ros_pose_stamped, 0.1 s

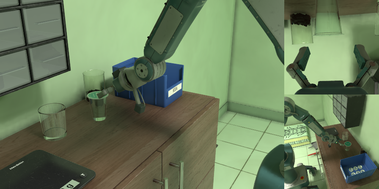R 632 -96 112, 82 -13 -55, 16 99 0, 70. Camera 77 693 489, 44 -81 -38, -88 -47 -2
pose: {position: {x: 0.6321, y: -0.0956, z: 0.1118}, orientation: {x: 0.069, y: 0.879, z: -0.036, w: 0.471}}
gripper: {position: 0.0698}

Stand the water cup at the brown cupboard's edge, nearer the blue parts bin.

pose: {position: {x: 0.6334, y: -0.0962, z: 0.1089}, orientation: {x: 0.069, y: 0.879, z: -0.036, w: 0.471}}
